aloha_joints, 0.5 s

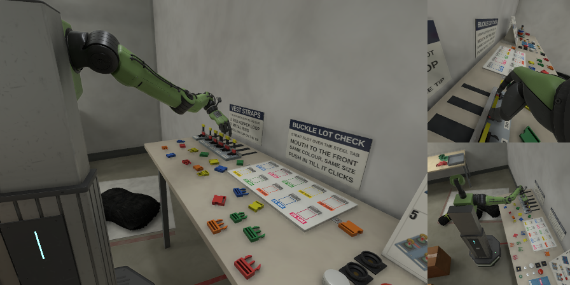R joints 32 49 46 -104 138, 361 -690 118, 7 -34 -94, -98 -21 0, 26, tips 16 18 124, 17 75 125, 6 44 65, -11 42 58. Torso joints 750. Base. Camera -700 -310 439, 91 -26 -32, -27 -96 1
[0.560, 0.850, 0.808, -1.823, 2.414, 0.28, 0.016, 0.018, 0.124, 0.017, 0.075, 0.125, 0.006, 0.044, 0.065, -0.011, 0.042, 0.058, 0.750, 0.000, 0.000, 0.000]

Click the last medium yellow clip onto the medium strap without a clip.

[0.561, 0.857, 0.837, -1.847, 2.390, 0.29, 0.015, 0.017, 0.124, 0.015, 0.077, 0.125, 0.006, 0.044, 0.074, -0.010, 0.041, 0.066, 0.750, 0.000, 0.000, 0.000]
